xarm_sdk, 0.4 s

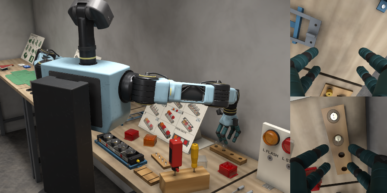R 548 -414 949, 0 0 -100, 83 -56 0, 31, tips 18 -24 131, 19 24 131, -19 23 131, -19 -23 131. L 511 323 965, 0 0 -100, -100 4 0, 66, tips 19 41 130, 19 -42 131, -19 -41 131, -19 41 131. Base. Camera -893 -786 1666, 82 47 -33, 49 -87 -1
right.set_servo_cartesian([547.6, -414.0, 948.6, -179.9, 0.0, 55.9])
right.set_gripper_position(239)
right.move_thumb(18.2, -23.9, 131.1)
right.move_index(18.6, 23.7, 130.9)
right.move_middle(-18.6, 23.1, 131.0)
right.move_ring(-18.6, -22.9, 130.6)
left.set_servo_cartesian([511.1, 322.7, 965.2, 179.9, 0.1, -92.4])
left.set_gripper_position(503)
left.move_thumb(19.1, 40.9, 130.4)
left.move_index(18.6, -41.5, 130.7)
left.move_middle(-18.6, -41.2, 130.6)
left.move_ring(-18.6, 41.3, 130.8)
base.move(0.0, 0.0, 0.0)

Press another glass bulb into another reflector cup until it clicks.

right.set_servo_cartesian([548.3, -413.1, 911.0, -179.9, 0.0, 55.9])
right.set_gripper_position(157)
right.move_thumb(18.2, -17.8, 131.1)
right.move_index(18.6, 18.7, 130.9)
right.move_middle(-18.6, 17.2, 131.0)
right.move_ring(-18.6, -18.9, 130.6)
left.set_servo_cartesian([511.1, 322.7, 965.2, 179.9, 0.0, -92.4])
left.set_gripper_position(506)
left.move_thumb(19.0, 41.1, 130.4)
left.move_index(18.6, -42.6, 130.5)
left.move_middle(-18.6, -42.4, 130.5)
left.move_ring(-18.6, 42.2, 130.7)
base.move(-0.1, 0.1, 0.0)
